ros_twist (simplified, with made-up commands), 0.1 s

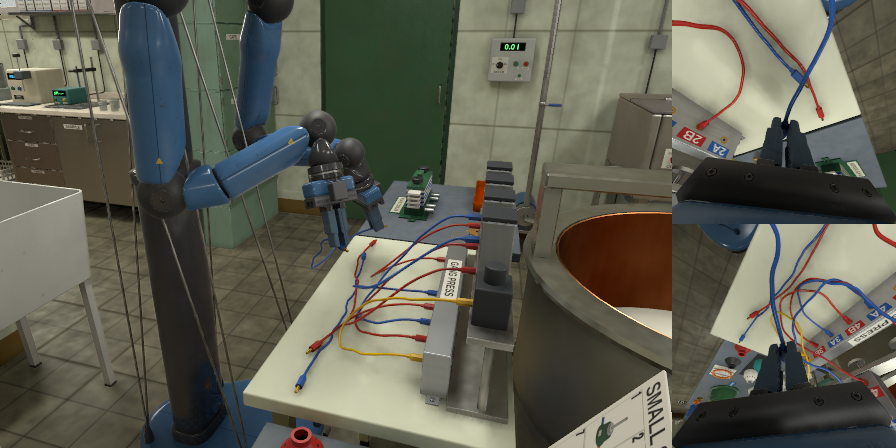R 366 -120 201, 28 -24 -93, 66 75 0, 11. L 360 228 102, 27 26 -93, -71 70 0, 11. Base. Camera 639 -951 584, -29 88 -37, 95 32 0

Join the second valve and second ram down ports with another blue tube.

right_twist: {linear: {x: 0.099, y: 0.199, z: 0.075}, angular: {x: -0.03, y: 0.00, z: 0.45}}
right_gripper: {position: 0.000}
left_twist: {linear: {x: 0.102, y: 0.023, z: 0.021}, angular: {x: 0.00, y: 0.01, z: -0.50}}
left_gripper: {position: 0.000}
cmd_vel: {linear: {x: 0.000, y: 0.000}, angular: {z: 0.00}}
